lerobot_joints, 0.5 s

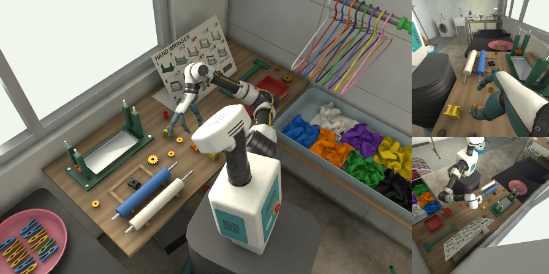R joints 34 67 113 129 -100 -8, 359 -281 126, -55 28 -79, 44 90 0, 80, tips 15 18 124, 21 75 125, 4 151 103, -17 145 97, -38 121 88. Torso joints 194. Base. Camera -110 548 1255, 28 -56 -78, -89 -45 0
{"j1.pos": 33.6, "j2.pos": 67.4, "j3.pos": 112.8, "j4.pos": 128.9, "j5.pos": -100.1, "j6.pos": -7.6, "grip.pos": 84, "thumb_x.pos": 15.5, "thumb_y.pos": 18.2, "thumb_z.pos": 124.1, "index_x.pos": 21.1, "index_y.pos": 75.4, "index_z.pos": 125.3, "middle_x.pos": 4.4, "middle_y.pos": 151.4, "middle_z.pos": 103.5, "ring_x.pos": -17.5, "ring_y.pos": 145.0, "ring_z.pos": 97.2, "little_x.pos": -37.6, "little_y.pos": 121.0, "little_z.pos": 88.1, "t1.pos": 193.9, "forward.pos": 0.0, "left.pos": 0.0, "turn_left.pos": 0.0}

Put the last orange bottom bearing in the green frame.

{"j1.pos": 25.1, "j2.pos": 63.6, "j3.pos": 112.2, "j4.pos": 121.4, "j5.pos": -97.8, "j6.pos": -14.4, "grip.pos": 84, "thumb_x.pos": 14.9, "thumb_y.pos": 18.2, "thumb_z.pos": 124.2, "index_x.pos": 21.1, "index_y.pos": 75.5, "index_z.pos": 125.3, "middle_x.pos": 4.4, "middle_y.pos": 153.0, "middle_z.pos": 101.8, "ring_x.pos": -17.4, "ring_y.pos": 145.1, "ring_z.pos": 97.2, "little_x.pos": -38.2, "little_y.pos": 122.5, "little_z.pos": 85.9, "t1.pos": 193.9, "forward.pos": 0.0, "left.pos": 0.0, "turn_left.pos": 0.0}
